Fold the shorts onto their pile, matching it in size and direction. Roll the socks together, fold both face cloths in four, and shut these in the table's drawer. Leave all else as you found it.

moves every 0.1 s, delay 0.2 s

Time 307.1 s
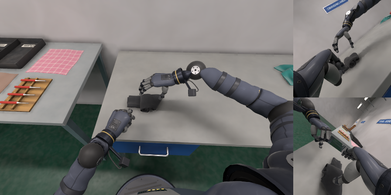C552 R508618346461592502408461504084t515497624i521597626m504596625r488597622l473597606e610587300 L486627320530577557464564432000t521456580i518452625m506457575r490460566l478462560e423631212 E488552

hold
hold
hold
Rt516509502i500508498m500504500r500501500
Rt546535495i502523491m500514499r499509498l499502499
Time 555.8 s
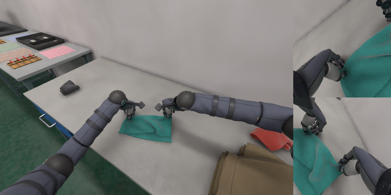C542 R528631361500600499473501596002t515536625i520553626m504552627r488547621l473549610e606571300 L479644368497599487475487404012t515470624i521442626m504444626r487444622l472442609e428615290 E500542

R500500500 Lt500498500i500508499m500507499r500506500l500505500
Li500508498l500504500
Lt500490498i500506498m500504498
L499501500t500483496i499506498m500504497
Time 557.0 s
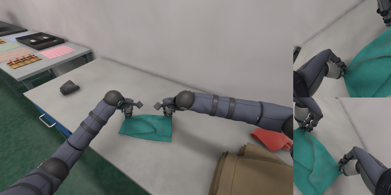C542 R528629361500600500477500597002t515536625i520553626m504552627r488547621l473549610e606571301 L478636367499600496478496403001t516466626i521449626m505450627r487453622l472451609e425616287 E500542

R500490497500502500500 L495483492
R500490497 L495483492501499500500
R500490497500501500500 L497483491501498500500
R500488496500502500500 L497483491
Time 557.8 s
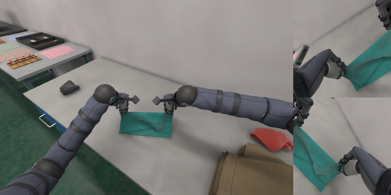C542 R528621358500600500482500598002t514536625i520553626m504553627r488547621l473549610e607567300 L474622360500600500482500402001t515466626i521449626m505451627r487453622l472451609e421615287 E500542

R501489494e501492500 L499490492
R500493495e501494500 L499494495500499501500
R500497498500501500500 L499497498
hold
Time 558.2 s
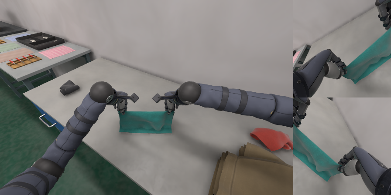C542 R528614355500600501483499599002t514536625i520553626m504553627r488547621l473549610e608564300 L474615355501600500484500401001t515466626i521449626m505451627r487453622l472451609e421614288 E500542

hold
R501499500 L499499499
R501495499 L499495498
R502491498499501499500 L499490497500499500500
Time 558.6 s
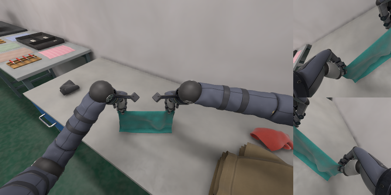C542 R528613354499600501484499599002t514536625i520553626m504553627r488547621l473549610e608563300 L474614354500600500485500401001t515466626i521449626m505451627r487453622l472451609e421614288 E500542

R502489497 L498488497
R502489497 L498488497500499500500
R502493498 L499492498
hold
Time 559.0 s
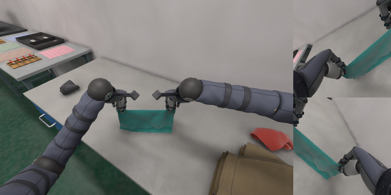C542 R528611353500600500485500599002t514536625i521553626m504552627r488547621l473549610e608562300 L474611353500600500485500401001t515466626i521449626m505451627r487453622l472451609e422613290 E500542

L499500500499500500500
hold
hold
hold
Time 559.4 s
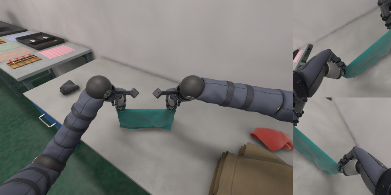C542 R528608353500600500485500599002t514536625i521553626m504552627r488547621l473549610e609561300 L474608352500600500486500401001t515466626i521449626m505451627r487453622l472451609e422612291 E500542

hold
hold
hold
hold
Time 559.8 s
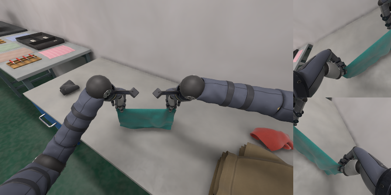C542 R528608353500600500485500599002t514536625i521553626m504552627r488547621l473549610e609561300 L474608352500600499486499401001t515466626i521449626m505451627r487453622l472451609e422612291 E500542

hold
hold
hold
R501503504500502500500 L499504504500499500500
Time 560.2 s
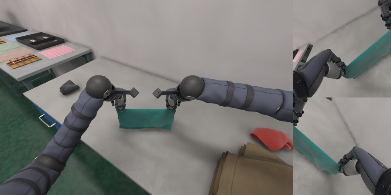C542 R528608353500600500485500599002t514536625i521553626m504552627r488547621l473549610e609561300 L474608352500600499486499401001t515466626i521449626m505451627r487453622l472451609e422612291 E500542

R501507509 L498508509
R501512513500502499500 L498512512500499500500
R502515516 L499515515
R502517516 L499518516
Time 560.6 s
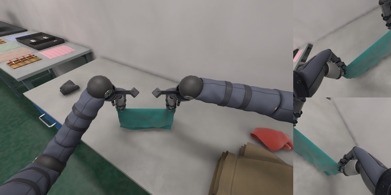C542 R528610354500600500487500599002t514536625i521553626m504552627r488547621l473549610e608562301 L473610354500600499487499401001t515466626i521449626m505451627r487453622l472451609e422612291 E500542

R502518515 L499519515
R502519514 L499518514
R501518515 L499518515
R501518516 L498518516
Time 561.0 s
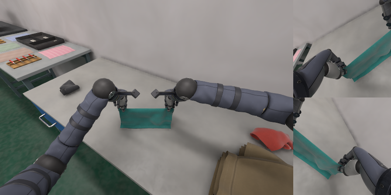C542 R529617361500600499488501599002t514536625i521553626m504552627r488547621l473549610e605565302 L474617361501600499488499401001t515466626i521449626m505451627r487453622l472451609e423613290 E500542

R502518516e494505503 L498518516
R502517516 L499518515
R502517516 L499518515
R502518516 L499518516
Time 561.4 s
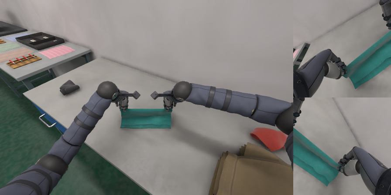C542 R528623367500600499488501599002t514536625i521553626m504552627r488547621l473549610e602568304 L473623367501600499488499401001t515466626i521449626m505451627r487453622l472451609e424614290 E500542

R502517517 L498517516
R502517517 L498517516
R502517516 L498517517
R502516517 L498516518
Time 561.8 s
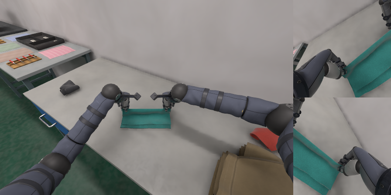C542 R529631374500600499488501599002t514536625i521553626m504552627r488547621l473549610e598572305 L474631374501600499487499401001t515466626i521449626m505451627r487453622l472451609e426614290 E500542

R502515518 L499515517
R502512514 L499512514
R502508510 L498508510
hold
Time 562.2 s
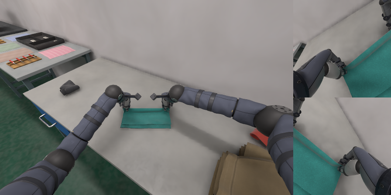C542 R529639382500600499488501599002t514536625i521553626m504552627r488547621l473549610e593575307 L474639382501600499487499401001t515466626i521449626m505451627r487453622l472451609e429613293 E500542

hold
R502501501
R502501501
hold
hold
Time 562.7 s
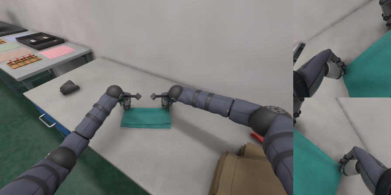C542 R529641385500600500488500599002t514536625i521553626m504552627r488547621l473549610e591576308 L474641384501600499488500401001t515466626i521449626m505450627r487453622l472451609e430612294 E500542

R502500499m500492496
R502499499t502514495i500493497m500497497r499505501l499505500
R502499499t501501498i501505499m500507498r499515501l498513501
Rt501492499i500514500m500512498r499517500l499516500
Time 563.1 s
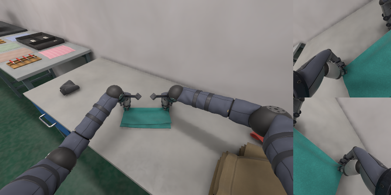C542 R528640385500600500488500599002t514536625i521553626m504553627r488547622l473549610e591576308 L474641384501600500488500401001t515466626i521449626m505450627r487453622l472451609e430612293 E500542

Rt500489500i500513499m500513499r501511499
R500500500500500501500m500509500r501508499l501506499 L500501500
Rt500496500i500503499m500503500l501505499
hold
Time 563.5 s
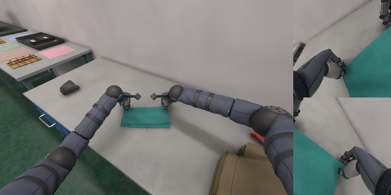C542 R529640384501600500488500599022t515529625i521566626m504566625r487563621l471565610e592576308 L473641384500600500488500401001t515466626i521449626m505450627r487453622l472451609e430612293 E500542

Ri500499500
R499495499e501494501
R498488497501500500500
R496484491502500500500 L500500500
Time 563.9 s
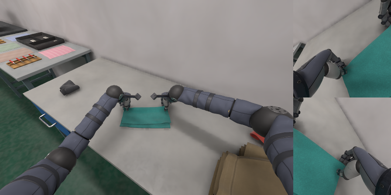C542 R529640384500600500488500599025t515527624i521567625m504567625r488567621l472569609e592576307 L473641384500600499488500401001t515466626i521449626m505450627r487453622l472451609e430612293 E500542

R493485484503501500500
R490490477503502500500
R489496473503502500500
R489500472504503500500
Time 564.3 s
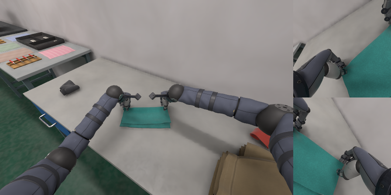C542 R527634381500600503489497599025t515527624i521566625m504567625r488567621l472569609e594574307 L473641385500600499487500401001t515466626i521449626m505450627r487453622l472451609e430612293 E500542

R489501472504503500500e504503497
R490504472504502501500
R491508474504501500500
R493510479503501500500
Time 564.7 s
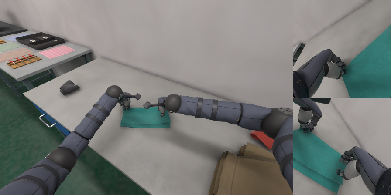C542 R522634368500600509493491599025t515527624i521566625m504567625r488567621l472569609e597575305 L473641385500600499487500401001t515466626i521449626m505450627r487453622l472451609e430612293 E500542

R495508486
R497505493501500500500
hold
hold
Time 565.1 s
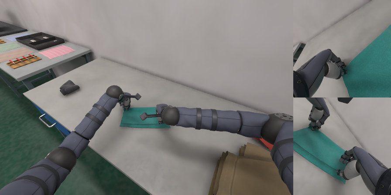C542 R519637359499599514494486599025t515527624i521566625m504567625r488567621l472569609e598580304 L473641385500600500488500401001t515466626i521449626m505450627r487453622l472451609e430612293 E500542

hold
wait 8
R501505499
R501511499499500500500
R501513500
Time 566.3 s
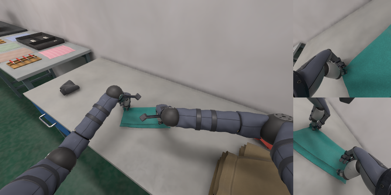C542 R519638359499599515494485599025t515527624i521566625m504567625r488567621l472569609e597580304 L473641385500600500488500401001t515466625i521449626m505450627r487453622l472451609e430612293 E500542

R500511500
R500506499500501500500
hold
R500500500
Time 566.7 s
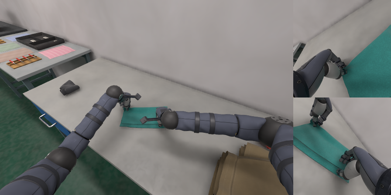C542 R519643359499599514494486599025t515527624i521566625m504567625r488567621l472569609e597582303 L473641384500600499488500401001t515466625i521449626m505450627r487453622l472451609e430612293 E500542

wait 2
R500501500
R500502500
R500503500
hold
R500503500
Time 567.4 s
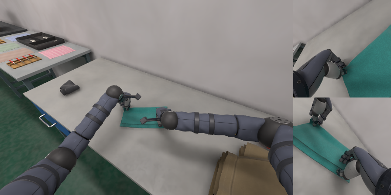C542 R519643359500599514495486599025t515527624i521566625m504567625r488567621l472569609e597583303 L473641385500600500488500401001t515466625i521449626m505450627r487453622l472451609e430612294 E500542

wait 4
R500503501t500505500i500496500m500495500r500496500l500495500
R500503502
R500502503i500495500m500495500r500496500l500495500
R500502503t500504500i500495500m500495500r500496500l500496500
R500502503t500504500i500495500m500495500r500496500l500496500
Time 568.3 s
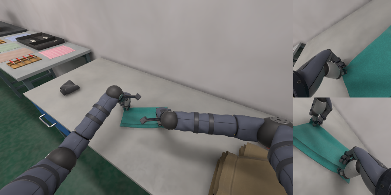C542 R519643360500599514495486599018t515531624i521563625m504563625r488564621l472565609e596583303 L473641385500600500488500401001t515466625i521449626m505450627r487453622l472451609e430612294 E500542

R500502503t500505500i500494500m500495500r500496500l500496500
R500502503t500506500i500494500m500494500r500496500l500496500
Rt500507500i500493500m500494500r500496500l500496500
R500502502t500506499i500493499m500494499r500496500l501496500
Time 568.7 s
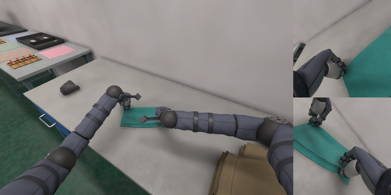C542 R519643361500599514495486599013t515532625i521559626m504559626r488560621l472560609e596583303 L473641385500600500488500401001t515466625i521449626m505450627r487453622l472451609e430612294 E500542

R501502502t500502499i500492499m500493499r500496500l501495500
R501502502i500493498m500493499r500496500l500495500
Rm501493499r500496500l500496500
Rt501508498i499498499m501498499r500493500l500496500
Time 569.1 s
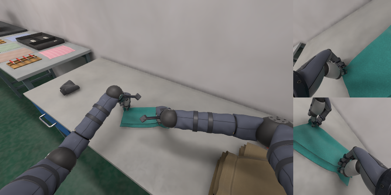C542 R519643361499599514495486599005t515533625i522552626m503553626r488554621l473554609e596583303 L473641385500600500488500401001t515466625i521449626m505450627r487453622l472451609e430612294 E500542

Rt501513497i499497499m501498498
Rt501516495i499495498m500497497
R500503500t501515496
hold
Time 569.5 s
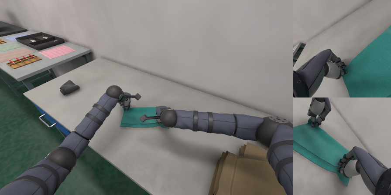C542 R519643362499599514495486599002t515534625i521551626m504552626r487547622l472549609e596583303 L473641385500600500488500401001t515466625i521449626m505450627r487453622l472451609e430612294 E500542

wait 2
R501501500t502514496
R501499500i499493497
R500496500
R500493500
R500492500
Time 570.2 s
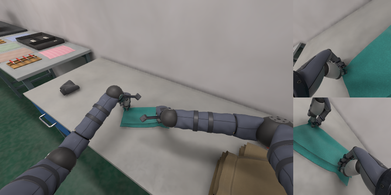C542 R519642362500599514495486599000t515537625i522552626m504551625r488547621l472549609e596583303 L473641385500600500488500401001t515466625i521449626m505450627r487453622l472451609e430612294 E500542

R500492501
R500493501
R500495500
hold
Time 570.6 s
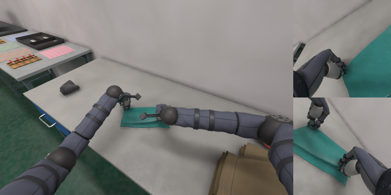C542 R519639362500599514495486599000t515538624i522552626m504550625r488547621l472549609e596581304 L473641385500600499488500401001t515466625i521449626m505450627r487453622l472451609e430612293 E500542

R500499500
hold
hold
R500500498
R499500496
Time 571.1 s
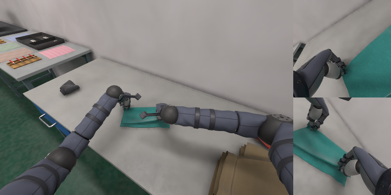C542 R519638362500599514495486599000t515538624i522552626m504550625r488547621l472549609e596581304 L473641385500600500488500401001t515466625i521449626m505450627r487453622l472451609e430612293 E500542

R499501494501499500500
R499501492502499500500
R499501492502500501500
R498501492502500501500
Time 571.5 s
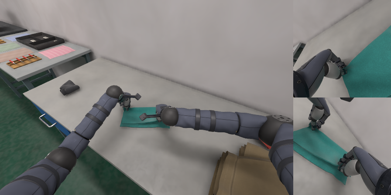C542 R519638360499599515494485599000t515538624i522552626m504550625r488547621l472549609e597581303 L473641385500600500488500401001t515466625i521449626m505450627r487453622l472451609e430612293 E500542

R498502492502500500500
R499504493502500500500
R499504494502500500500e501501499
R499505494502500500500
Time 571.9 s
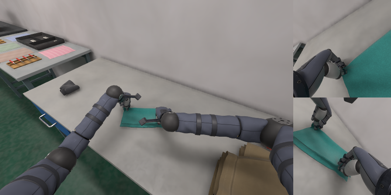C542 R518639356499598518495482598000t515538624i522553626m504550625r488547621l472549609e598583302 L473641385500600500488500401001t515466625i521449626m505450627r487453622l472451609e430612293 E500542

R499504495
R499503497501500500500
hold
R500501499
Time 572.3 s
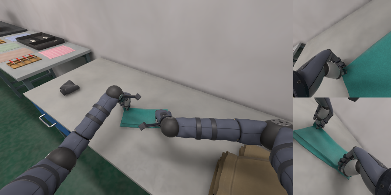C542 R518641354499598520495480598000t515538624i522553626m504550625r488547621l472549609e598584302 L473641385500600500488500401001t515466625i521449626m505450627r487453622l472451609e430612293 E500542

hold
hold
R500500499r500501500 L500499500500499500500r500499500
R500499497t501506498i499497499m500502500r499506501l499505501 L501497500t501486495i500504498m499501498r500494500l499495501
R500499496t501495500i499508500m500511501r500511501l499511501 L501496500t500499498i501491501m499489499r500487500l499488501
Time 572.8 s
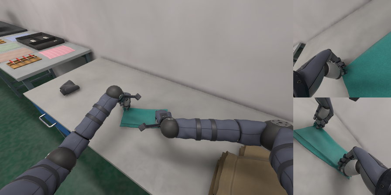C542 R518641354499598521495479598000t515538624i522553626m504550625r488547621l472549609e598585301 L473641385500600499488500401001t515466625i521449626m505450627r487453622l472451609e430612293 E500542

R500499497t500488500i499517501m500517501r499523502l499517501 L501497499501500501500t500509499i500484501m500483499r500484500l500482500
Rt500486500i500517500m500515500r500517500l501517500 Lt500511499i500484499m501486498r500482500
Rt500491500i500509499l501510499 Lt500510500i500488498m500489499r500490500l501493499
R500500500l501505499 Lt500504500i500495499m500495500r500494500l501494499
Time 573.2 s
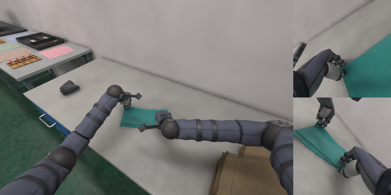C542 R518641353499598521495479598018t515531624i521564627m504563626r487564623l471563610e598585301 L474640384500600500488500401017t515470624i521438627m504437625r487439622l471436610e430612294 E500542

Ri500499499 Li500499500
R500499500 L500498500t500504500i500497500m500496500r500495500l500493500
R500492499498499500500 L500491499500501500500t500508500i500493500m500492500r500492500l500491500
R501484499496498499500 L501484498500503500500t500507500
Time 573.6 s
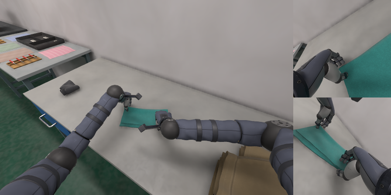C542 R518641353499598521495479598029t515525624i521569625m504569625r487569622l472571609e598585301 L473640384500600500488500401031t515476624i521430625m504430625r487430622l473429609e430612293 E500542

R504479498495496499500 L502481497499507499500l500496500
R508478497495494499500 L504481497499512499500
R513483497495493499500e517479496 L507485497500515500500
R517489497496492499500e521483491 L510490495500515500500
